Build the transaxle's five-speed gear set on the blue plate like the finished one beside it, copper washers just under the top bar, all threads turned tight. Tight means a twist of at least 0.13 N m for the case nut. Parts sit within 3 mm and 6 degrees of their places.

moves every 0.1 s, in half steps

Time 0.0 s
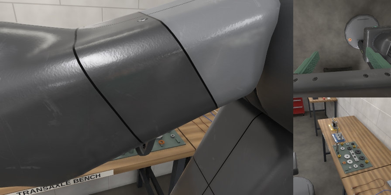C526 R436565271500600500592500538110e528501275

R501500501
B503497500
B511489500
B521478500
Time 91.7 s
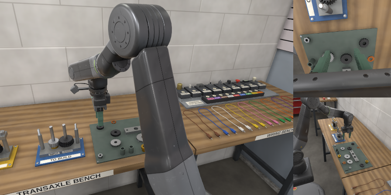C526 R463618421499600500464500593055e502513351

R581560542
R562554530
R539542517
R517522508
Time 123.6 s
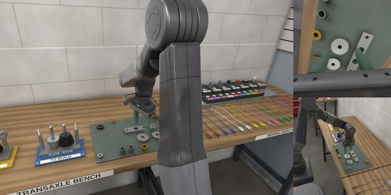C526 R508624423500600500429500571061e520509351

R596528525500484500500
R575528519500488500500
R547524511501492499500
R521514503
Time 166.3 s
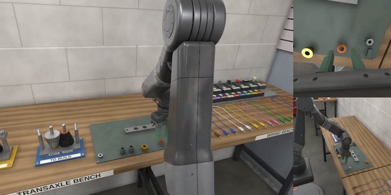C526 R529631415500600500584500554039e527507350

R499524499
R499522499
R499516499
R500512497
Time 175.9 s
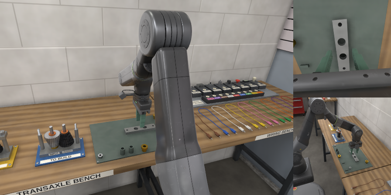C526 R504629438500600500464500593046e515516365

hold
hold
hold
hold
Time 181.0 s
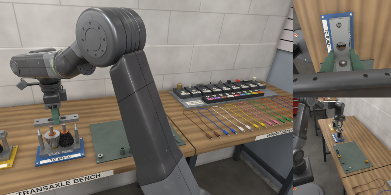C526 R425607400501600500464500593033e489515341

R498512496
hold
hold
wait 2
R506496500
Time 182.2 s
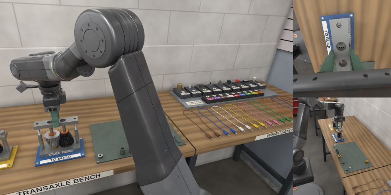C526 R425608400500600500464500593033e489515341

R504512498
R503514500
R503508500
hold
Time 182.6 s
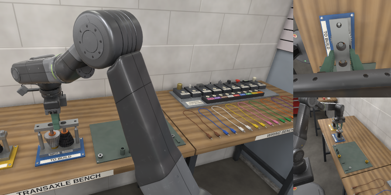C526 R425611400500600500464500593033e488516342

hold
hold
R501512499
R501526499
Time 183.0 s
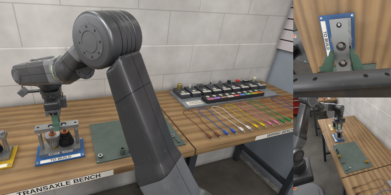C526 R425614400500600500464500593033e487516342

R504528498
R504518498
hold
hold
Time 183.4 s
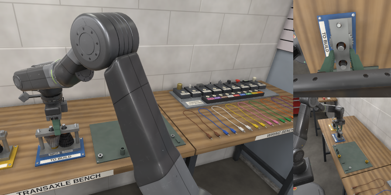C526 R425617399500600500464500593033e486517343

R503498500
hold
hold
hold
R503498497500502500511
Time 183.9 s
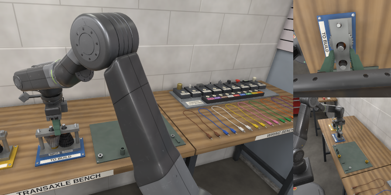C526 R425617400500600500465500593033e486517343

hold
hold
hold
R503498500
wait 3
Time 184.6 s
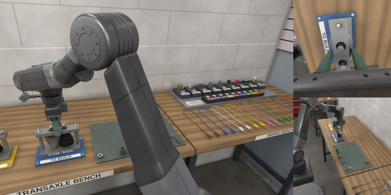C526 R425617400500600500465500594044e486517343

R504474498
R507452498
R521442500
R540446501
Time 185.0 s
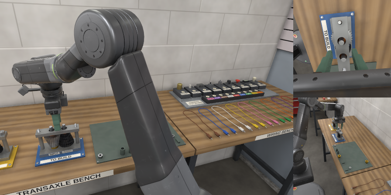C526 R427610400500600500465500594044e489515341

R565460503
R588476502501500501496
R602492504
R611504503
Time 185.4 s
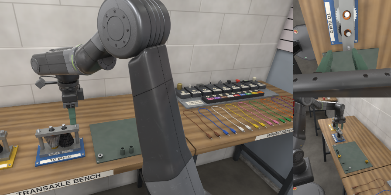C526 R444604400499600501465499594044e502509337

R611516503
R608524503
R606528505
R606532505
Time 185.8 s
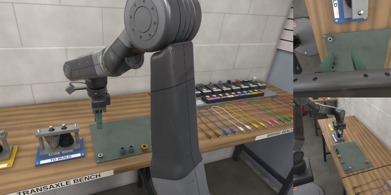C526 R467609402499600500465499594040e513505335

R605536504
R603538502
R601542502
R599544504
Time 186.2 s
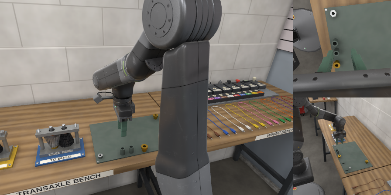C526 R489618402499600500465499594040e519504334

R598548503
R592550503
R568546502
R544538502
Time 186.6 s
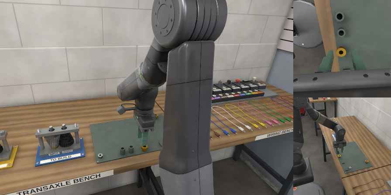C526 R508628403499600500465499594040e522504339

R521522500
hold
hold
hold
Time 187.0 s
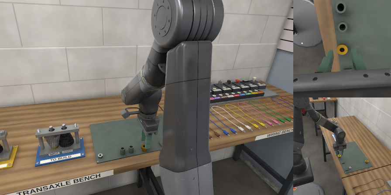C526 R510631404500600501465499594040e522505341

R500500497
hold
R499508499
R499516499
R499520499
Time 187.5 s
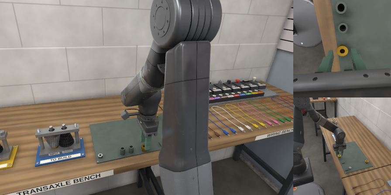C526 R510633403500600501465499594040e521505342

R500516500
R500510500
hold
hold
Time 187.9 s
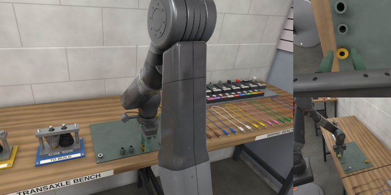C526 R510635403500600500465499594040e520506344

R501498499500500500460
hold
hold
hold
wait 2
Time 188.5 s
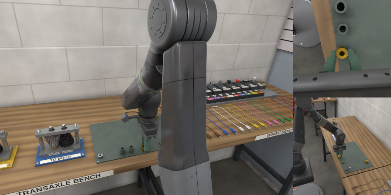C526 R510635403500600500465500594027e520506344

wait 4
R497500497
R496500499
hold
hold
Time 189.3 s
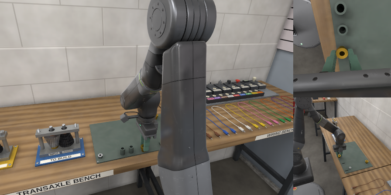C526 R510635403500600500465500594027e520506344

hold
R499480499
R494460497
R476444497
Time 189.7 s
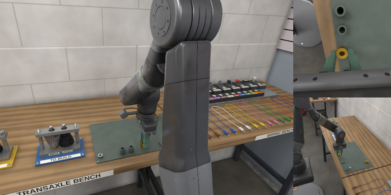C526 R508630403500600501465499594027e521505341

R455438496
R433438499
R418444498
R408452497
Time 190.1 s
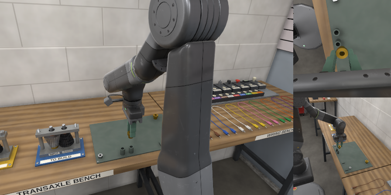C526 R493617403500600501465499594027e521503334

R405458497
R402462497
R402464497
R402466497
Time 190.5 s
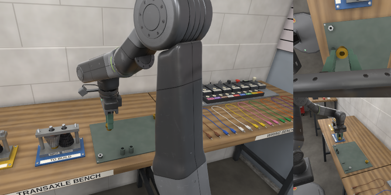C526 R472609403500600501465500594027e515504334

R399470498
R399474498
R399476498
R399478498499500501500
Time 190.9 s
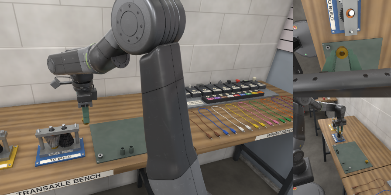C526 R453604402500600500465500594027e506507337

R401482496
R411492497
R429502498
R457512499
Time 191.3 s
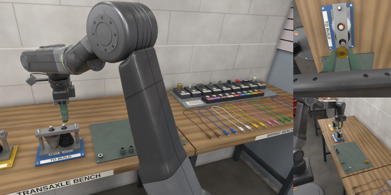C526 R432603402500600500465500594027e495512340

R484516499
R499510499
hold
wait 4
R504496498
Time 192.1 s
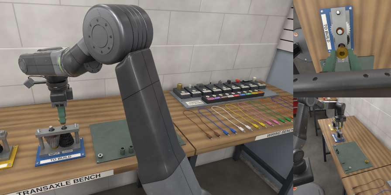C526 R431605402500600500465500594027e492513341

hold
R504498498
hold
hold
R503506500
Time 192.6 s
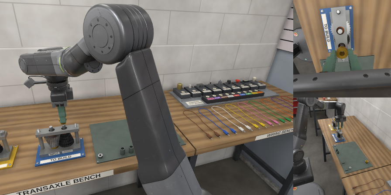C526 R431605402500600500465500594027e493513341

R503514500
hold
R503502497
hold
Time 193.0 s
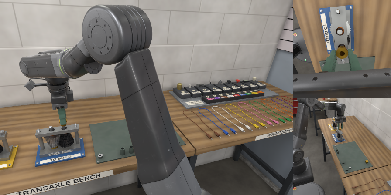C526 R431607402500600500465500594027e492514342

hold
R504508498
R504518498
R503518500
